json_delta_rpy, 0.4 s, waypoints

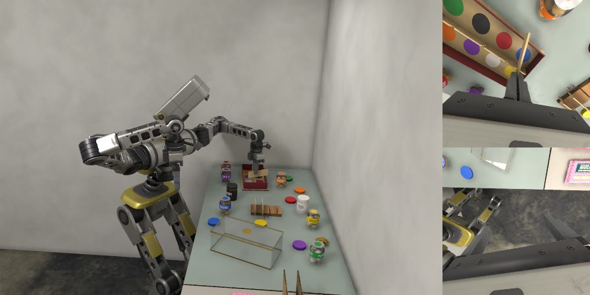R 350 -232 341, 0 0 -100, 76 -65 0, 110. L 224 479 94, 1 -1 -100, 88 -48 1, 2. Base. Camera 1273 -1096 938, -59 72 -35, 77 64 2

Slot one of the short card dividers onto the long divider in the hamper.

{"right": {"position": {"x": 0.1, "y": -0.1, "z": -0.3}}, "left": {"position": {"x": -76.6, "y": 64.1, "z": -0.1}, "rotation": {"roll": 0.3, "pitch": 0.2, "yaw": -21.8}, "grip": 0.00}, "base": {"forward": -0.2, "left": 0.0, "turn_left": 0.0}}
